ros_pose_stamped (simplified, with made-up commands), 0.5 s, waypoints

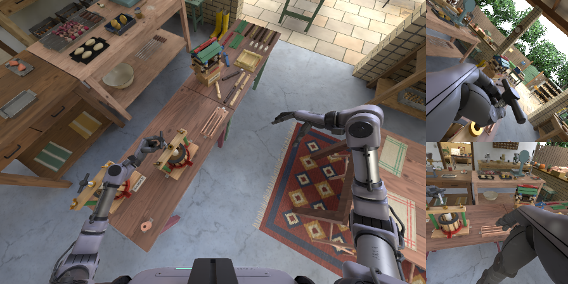R 461 -291 459, -26 42 -87, 86 52 0, 96, tips 15 -12 123, 26 105 124, 5 106 125, -16 106 122, -40 102 103. L 472 253 320, 29 -94 -19, -96 -30 2, 8, tips 15 -35 124, 21 -58 125, 5 -58 125, -12 -42 56, -28 -40 51. Base. Head 0 69. Camera 216 0 981, 36 0 -93, 0 -100 0
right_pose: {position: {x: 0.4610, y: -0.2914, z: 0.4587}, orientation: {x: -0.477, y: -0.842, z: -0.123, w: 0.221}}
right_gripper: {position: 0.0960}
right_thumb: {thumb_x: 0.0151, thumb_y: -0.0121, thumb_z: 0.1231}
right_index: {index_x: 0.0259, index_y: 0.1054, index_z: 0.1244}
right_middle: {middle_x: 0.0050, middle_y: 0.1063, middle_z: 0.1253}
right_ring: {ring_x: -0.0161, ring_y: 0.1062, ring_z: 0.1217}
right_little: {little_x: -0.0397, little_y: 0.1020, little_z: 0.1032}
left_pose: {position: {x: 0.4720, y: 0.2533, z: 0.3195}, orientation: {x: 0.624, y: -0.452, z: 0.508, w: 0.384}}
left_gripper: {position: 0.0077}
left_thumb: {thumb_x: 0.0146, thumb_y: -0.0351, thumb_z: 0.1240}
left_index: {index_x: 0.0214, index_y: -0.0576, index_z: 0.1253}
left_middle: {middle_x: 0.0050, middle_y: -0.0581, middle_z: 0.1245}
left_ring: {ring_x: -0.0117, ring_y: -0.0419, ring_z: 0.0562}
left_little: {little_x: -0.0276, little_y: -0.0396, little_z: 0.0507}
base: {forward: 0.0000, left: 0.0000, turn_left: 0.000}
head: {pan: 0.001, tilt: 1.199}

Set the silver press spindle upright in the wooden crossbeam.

right_pose: {position: {x: 0.4609, y: -0.2914, z: 0.4585}, orientation: {x: -0.477, y: -0.842, z: -0.123, w: 0.221}}
right_thumb: {thumb_x: 0.0150, thumb_y: -0.0120, thumb_z: 0.1231}
left_pose: {position: {x: 0.4758, y: 0.2454, z: 0.3075}, orientation: {x: 0.604, y: -0.465, z: 0.516, w: 0.390}}
left_gripper: {position: 0.0000}
left_thumb: {thumb_x: 0.0215, thumb_y: -0.0681, thumb_z: 0.1080}
left_index: {index_x: 0.0204, index_y: -0.0397, index_z: 0.1174}
left_middle: {middle_x: 0.0050, middle_y: -0.0433, middle_z: 0.1169}
left_ring: {ring_x: -0.0117, ring_y: -0.0429, ring_z: 0.0552}
left_little: {little_x: -0.0276, little_y: -0.0406, little_z: 0.0507}
base: {forward: -0.0002, left: 0.0000, turn_left: 0.000}
